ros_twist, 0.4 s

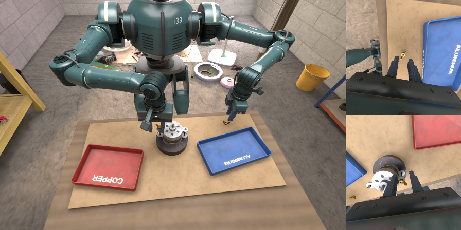R 480 -49 127, 0 0 -100, -13 -99 0, 32. L 399 279 75, 0 -1 -100, 99 -14 0, 25. Base. Camera 833 -47 633, -63 10 -77, 11 99 4

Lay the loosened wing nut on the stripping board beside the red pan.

right_twist: {linear: {x: -0.032, y: 0.021, z: 0.002}, angular: {x: 0.00, y: 0.00, z: 0.00}}
right_gripper: {position: 0.032}
left_twist: {linear: {x: 0.000, y: 0.000, z: 0.000}, angular: {x: 0.00, y: 0.00, z: 0.00}}
left_gripper: {position: 0.025}
cmd_vel: {linear: {x: 0.000, y: 0.000}, angular: {z: 0.000}}
